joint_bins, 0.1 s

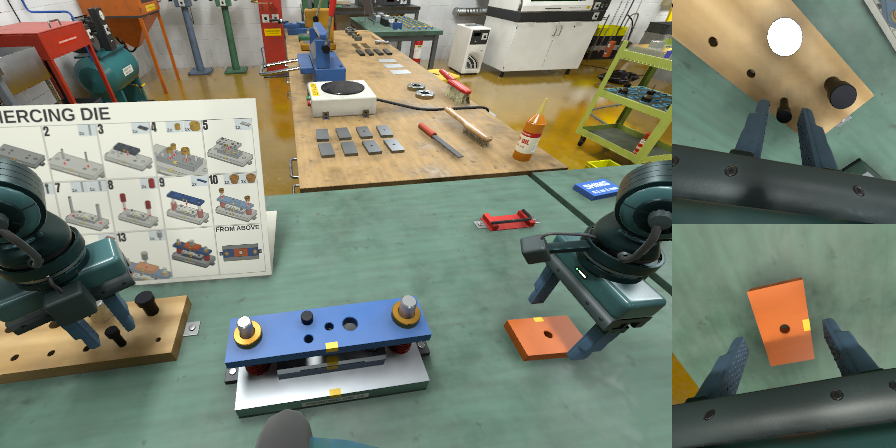R joints 92 90 -94 132 -91 89 135, 305 -351 49, 0 0 -100, 100 -4 0, 76. L joints 89 65 -87 124 -90 92 -91, 371 253 63, 1 1 -100, 49 -87 0, 30. Torso joints 339. Base. Head -8 40. Camera 113 -12 427, 76 -11 -64, -14 -99 0

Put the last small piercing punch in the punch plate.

128 128 128 128 128 128 128 176 128 128 128 128 128 128 128 5 128 128 128 128 128 128
